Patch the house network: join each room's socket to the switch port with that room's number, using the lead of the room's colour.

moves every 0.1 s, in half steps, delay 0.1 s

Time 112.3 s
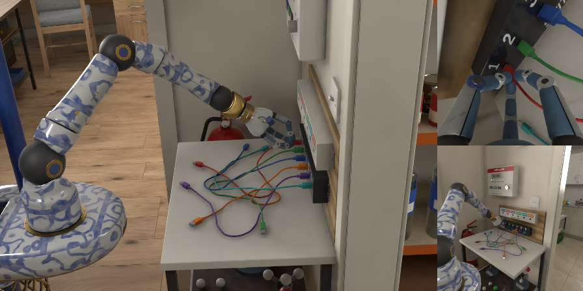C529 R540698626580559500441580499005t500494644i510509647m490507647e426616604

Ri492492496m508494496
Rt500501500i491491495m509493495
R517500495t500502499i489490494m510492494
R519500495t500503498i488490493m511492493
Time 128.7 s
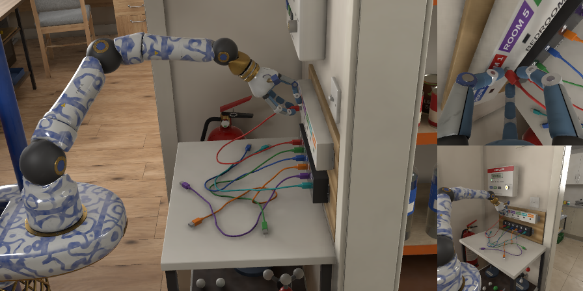C529 R541667618574568498432574499024t500481646i517510647m483510647e412622620

R474510500502500477500
R480506499501500484500
R494504499499500494500
R500502500
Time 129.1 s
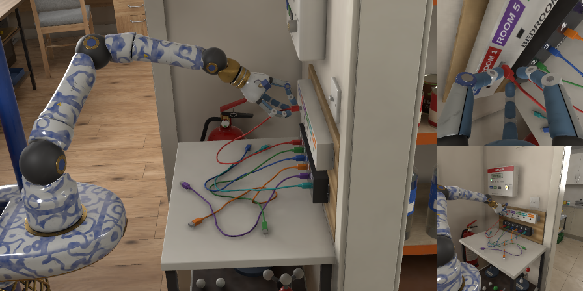C529 R537668618580559499441580500024t500480646i517510647m483510647e406619621

Rt500502501i497498500m503498500
Rt500504501i495497500m505497500
Rt500505500i495497500
Rt500506500i495497500m505497500
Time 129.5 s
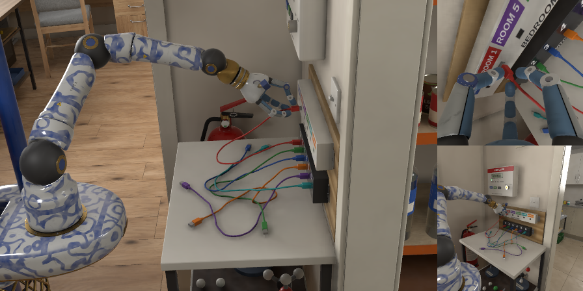C529 R537668618581559499441581499019t500482647i515509647m485509647e405619621

Rt500506500i495497500m505497500
Rt500505500
Rt500509495i488492493m512493493
Rt500516490i478487484m522488484
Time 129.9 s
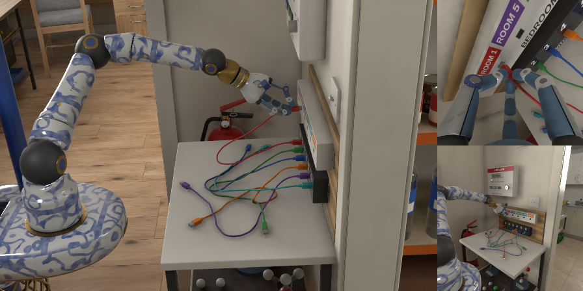C529 R537668618581559499441581499008t500488647i510506648m490506648e405619621

R502500500t500518490i477486484m523487484
R508498499t500515492i479488486m521489486
R514496500t500509496i482491489m518491489
R520496499t500503499i487494493m512494493
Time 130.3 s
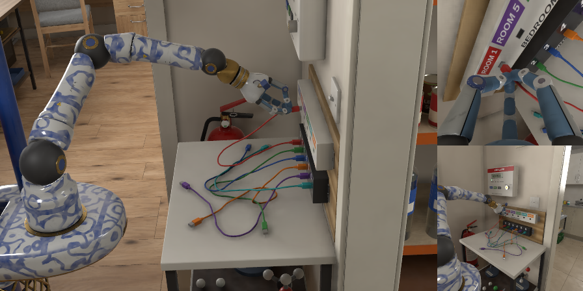C529 R537668618581559499441581499000t500496643i508504646m492504646e406619621

R524496498t500499501i492496496m507497497
R528500500
R530502499
Rt500495503i499498500m501499500
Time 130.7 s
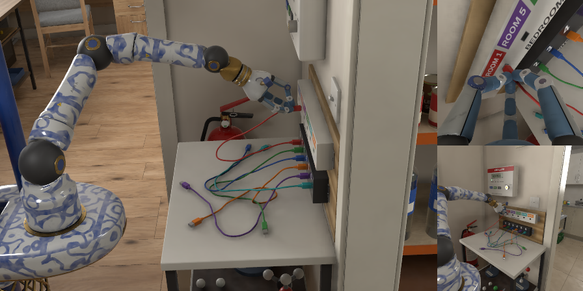C529 R539667618580560499440580499002t500495644i509507647m491506647e408621621

Ri499497499
Ri498496499m502497500
Rt500499500i497494498m503495499
Rm504495499
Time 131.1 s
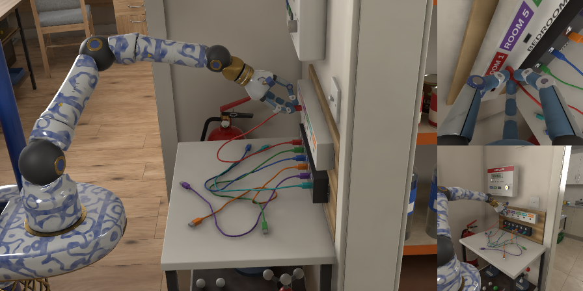C529 R540666618580560499440580499008t500491647i511509647m489508648e409621621

Ri495493498m504494498
Ri495492498
Ri494492498m505493498
Ri494492497
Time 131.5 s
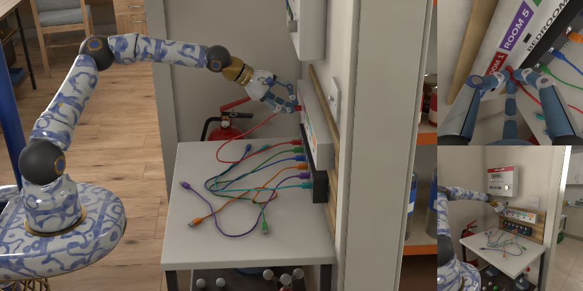C529 R540667618580560499440580499007t500491646i511507648m490507647e409621621

R514504500i493492497m506493497
R506502499i493491497
R502500500t500494500i497495497m501496497
Rt500489500i504499497m495501497
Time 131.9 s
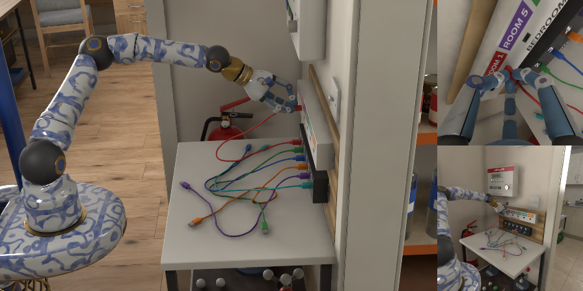C529 R539667618580560498440580499006t500491646i511506648m490505648e408620621

Rt500489500i506501496m493503497
Ri507502497m492504498
R500500500i506504500m494504501
Ri504505502m497504502
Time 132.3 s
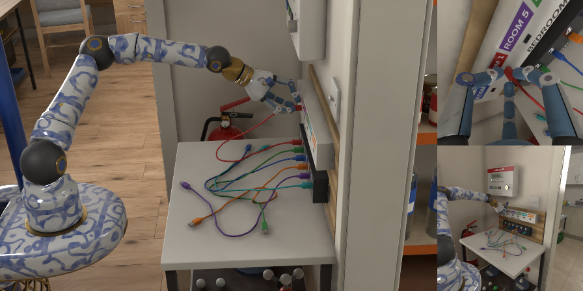C529 R540667618581559498441581499022t500479646i516506644m483508644e408620621

R492490501500498500500
R480472501500496502500i500502502
R459462507501490504500i500501501
R436466520499476508500
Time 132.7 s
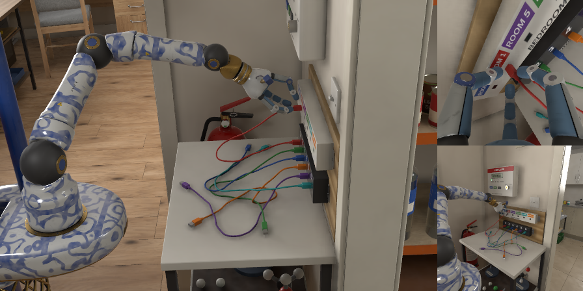C529 R538664619580559500441580498027t500478646i519510646m481511646e406618620

R430488532500466510500
R440522542498460512500
R449546547496458515500e502458447
R451552548496456515500e515470453
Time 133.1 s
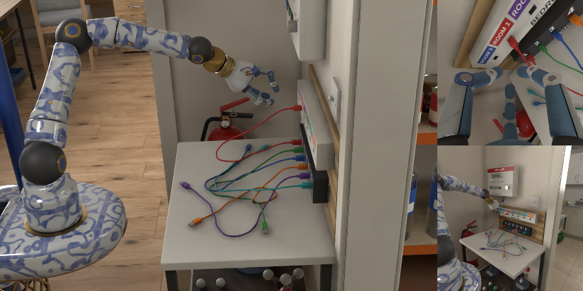C529 R522664628572566520437575480027t500478646i519511647m481511646e398602607

R453550548496454513500e522478462
R455552546494452513500
R458558543492454513500
R464566538492454513500
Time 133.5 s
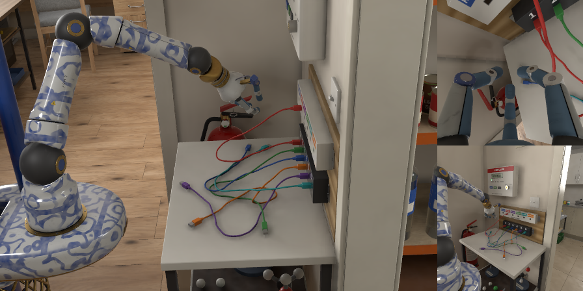C529 R513674638558573538440569459027t500478646i519511647m481511646e402599601

R471576533492456511500
R480586526491458509500
R489590518491464508500
R496580513495474507500e546544521
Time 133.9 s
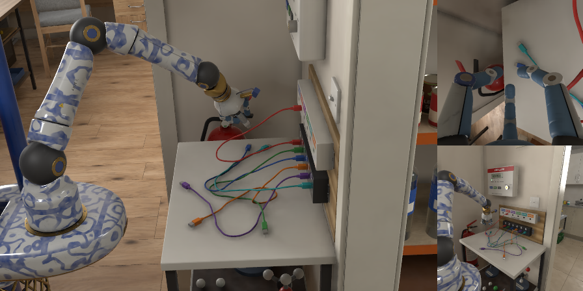C529 R505691646537579548453561436027t500478646i519511647m481511646e411604602

R499564506497484505500
R500548502
R500530500
R500512500
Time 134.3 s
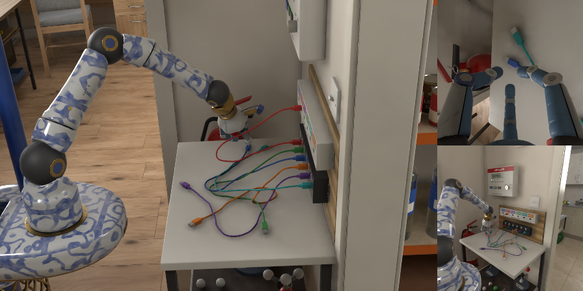C529 R505706648527582550460557428027t500478646i519511647m481511646e419611606

hold
R500500500
hold
hold
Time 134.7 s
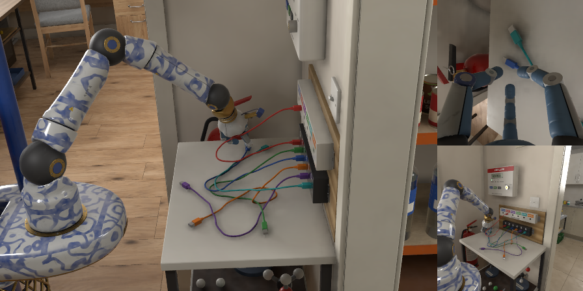C529 R505708648527582550460557429027t500478646i519511647m481511646e420612606

hold
R507508505498490500500
R514516510496480501500
R516520514496474501500
R512520514496472501500
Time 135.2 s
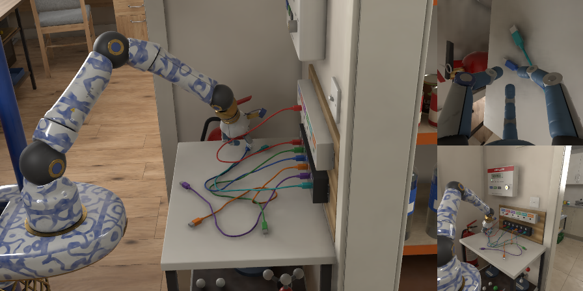C529 R507710649522583551467555424027t500478646i519511647m481511646e424617607

R510524515496476501500
R508524513498486500500
R506518511500494500500
R502512510
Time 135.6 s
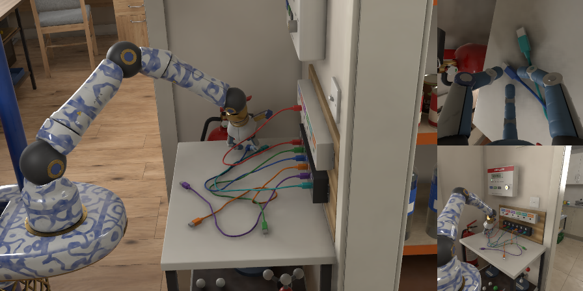C529 R508715652514585552478553418027t500478646i519511647m481511646e430623608

R501508504
hold
R500502500
Rt500502500i498499500m502500500
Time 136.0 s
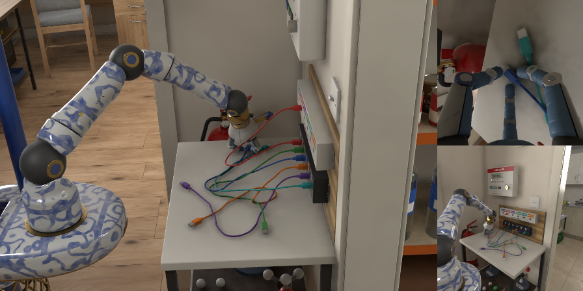C529 R509716653514584552479554418027t500478646i518510646m481510646e430624608

Rt500505500i496498500m503499500
hold
Rt500505500i496498500m503499501
Rt500505500i496498500m503499501
Rt500505500i496498500m503499500
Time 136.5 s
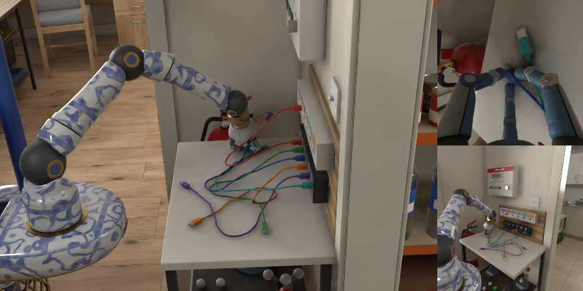C529 R509717653514584552479554418018t500484646i515508646m484509646e430624608

Rt500505500i496498500m504498500
Rt500505500i500501500m500501500
Rt500502499i496498498m504499499
Rt500504497i491495495m508496496
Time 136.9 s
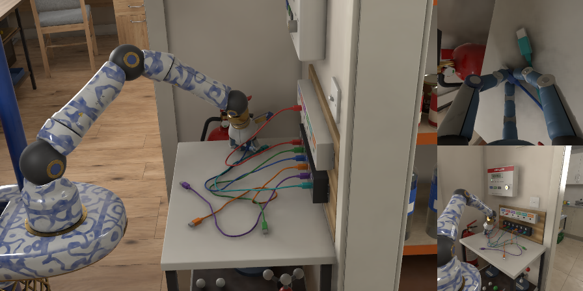C529 R509716653514584552479554418012t500489647i513507647m485508647e430624608

Rt500503497
Rt500504498m508496496
R500498500i490497495m509497495
R500490500t500504498i489496495m510497495
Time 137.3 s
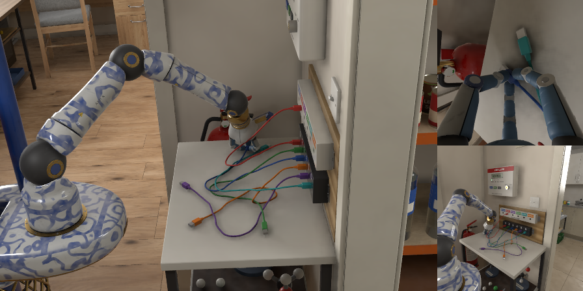C529 R509717653514584552479554418009t500490645i512505646m486506646e430624608

R500480500t500505498i488496494m511497495
R498468500t500504498
R500462500m512497495
R500474500t500502499i487496494
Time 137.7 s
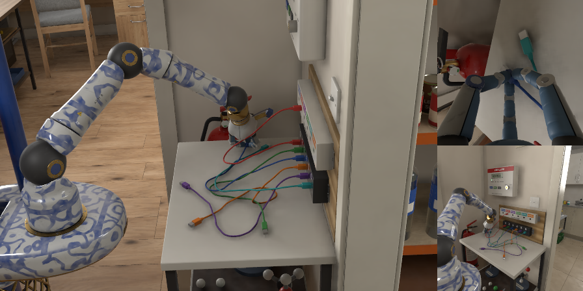C529 R509712653514584552479554418008t500492645i512505646m487506646e429622608

R500490500i487497494m512497494
hold
Ri487497493
R500500498
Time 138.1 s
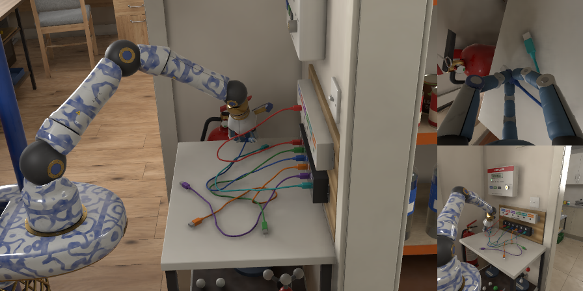C529 R509709653514584552479554418007t500492644i512505646m487506646e428620607

hold
Ri487498494
Rt500501499
Rm513498494
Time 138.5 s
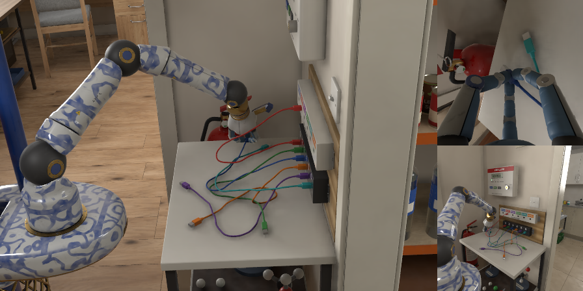C529 R509709653514584552479554418007t500492644i512506646m487506646e428620607

hold
Rt500501500
hold
hold
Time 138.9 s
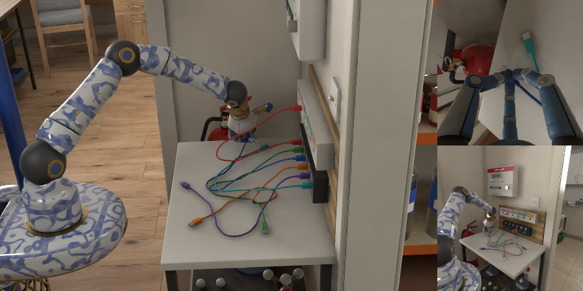C529 R509709653514584552479554418008t500492644i512506646m487507646e428620607

hold
hold
Rt500500499
Rt500499500i486498493
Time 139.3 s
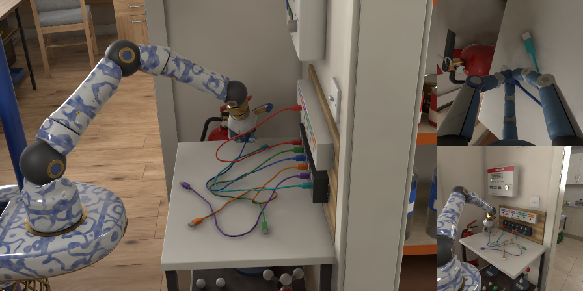C529 R509709653514584552479554418008t500492645i512506646m487507646e428620607

R500494500m513498494
R500474502e490494504
R500448502e484486501
R502420502
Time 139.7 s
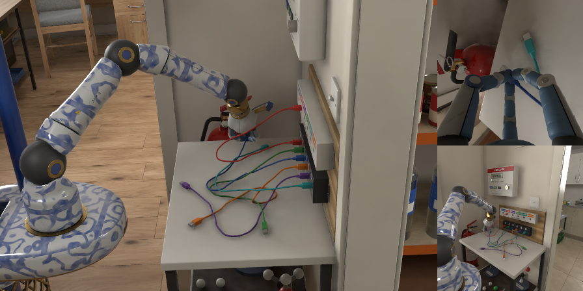C529 R509707653514584552479554418008t500491644i512506646m487507646e427620607

R502406498504502499500
R503416493517510495500
R504438489533518491500
R504452487540526485500
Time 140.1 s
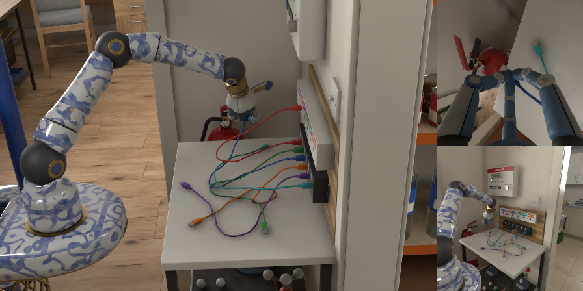C529 R509689653517581556477559422008t500491644i512506646m487507646e423612603

R504458485540532483500t500499501e465450461
R503462483536538482500e463458470
R505464483530542483500e462464476
R509464480524546484500e457472487
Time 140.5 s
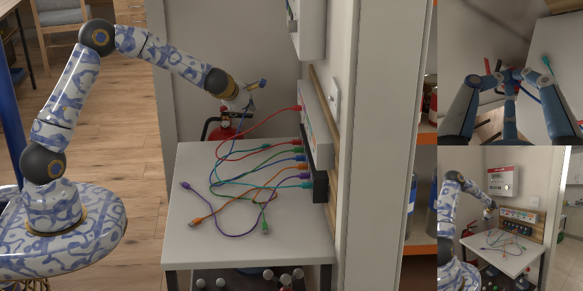C529 R511678651541558570471581449008t500491645i512506646m487507646e415601594

R513464478516548487500e452480502
R515468477507550493500
R519470477500550500500
R521472478495550509500
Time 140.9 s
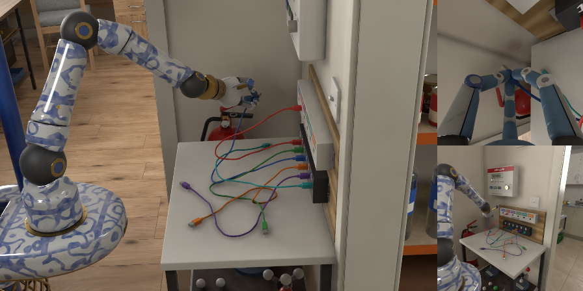C529 R514670645569545556465589472009t500491645i512506646m487507646e406596594

R523476480494548513500
R527478481493544517500
R534480482493544519500e534504484
R541484477493542521500
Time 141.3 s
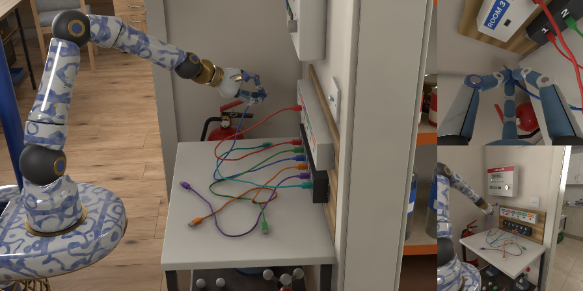C529 R519666640579555527448584483009t500491645i512506646m487507646e402596595

R543490479496540523500
R542500485498534523500e565530502
R539508490499524518500e563534500
R535510490500514510500e550528498
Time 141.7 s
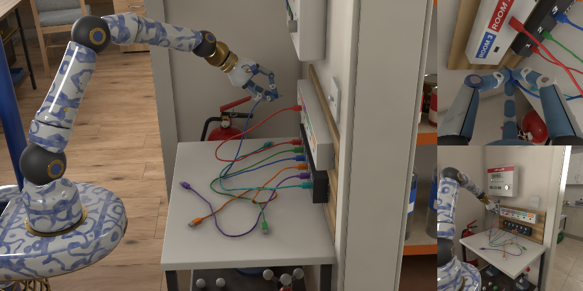C529 R529665635572569501431572500009t500491645i512506646m487507646e418602593

R526510496500506502500e534520497
R514504498
R504502499500500500500
R500498500
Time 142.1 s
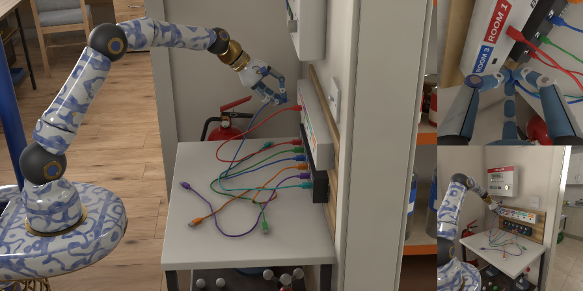C529 R534667633570571497429570503009t500491645i512506646m487507646e423605593

hold
R502498502500498502500
R513498504498494511500
R525498502497492517500e550528482
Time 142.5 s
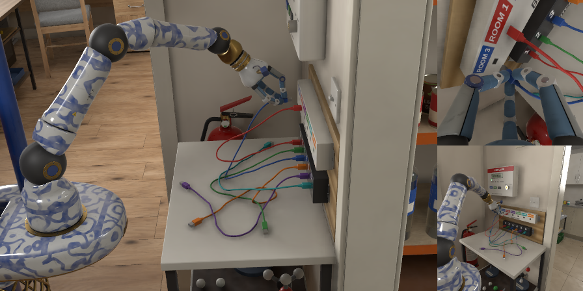C529 R534666634569573498427569502009t500491645i512506646m487507646e425606592

R524500500498494512500e544526483
R518500499501498504500e525516490
R512498500e515512495
R514498500e514512496
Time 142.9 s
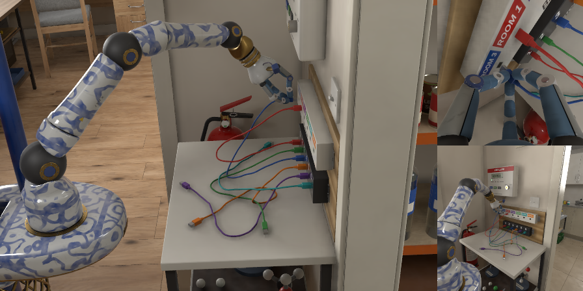C529 R539667634563578499422563499009t500491645i512506646m487507646e432610590

R514500500e514512496
R512500500e512510498
Re508506499
hold
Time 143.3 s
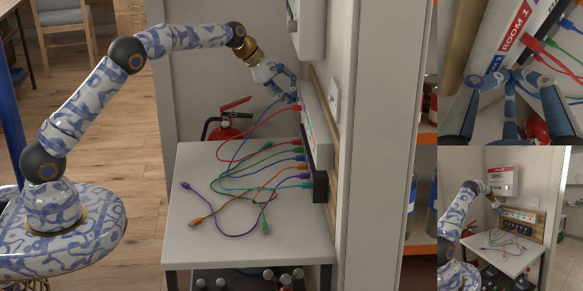C529 R541666634563578499422563499009t500491645i511507646m487508646e435613589

Rt500501500
hold
Ri484496492m516495492
R504500499t500502499i483495491m517495491
R508500499
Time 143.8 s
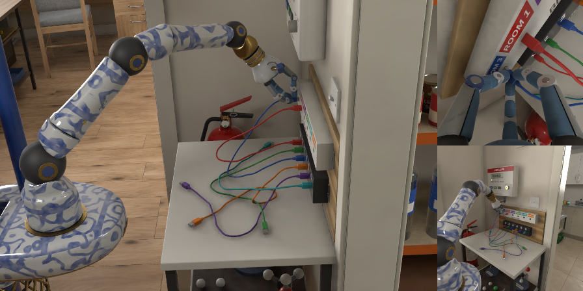C529 R541666634563578499422563499009t500491645i511507646m487508646e435613589

R508502499m516496492e511508494
R508502499e511508492
hold
hold
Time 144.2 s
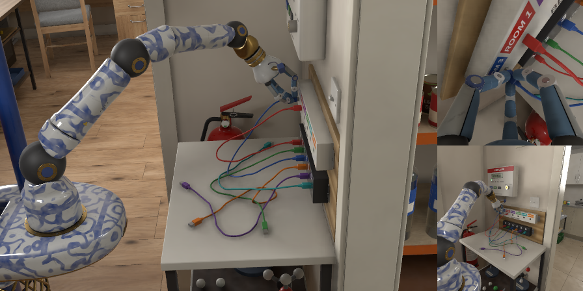C529 R542666634563578499422563499009t500492645i511507646m487508646e436614588

Ri485495492m515495492
Ri492498497m508498497
R502502500t500499500i500500501m501500500
Ri501500500m499500500
R502502502500500498500t500498500i501500499m499500499
